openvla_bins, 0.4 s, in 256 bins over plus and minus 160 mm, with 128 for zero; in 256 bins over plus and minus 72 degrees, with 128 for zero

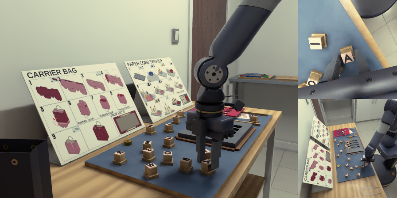R 149 156 657, 2 98 20, 60 15 -78, 34. Base. Camera 337, -1 -98 -20

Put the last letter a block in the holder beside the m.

128 131 129 128 128 128 78 128 128 128
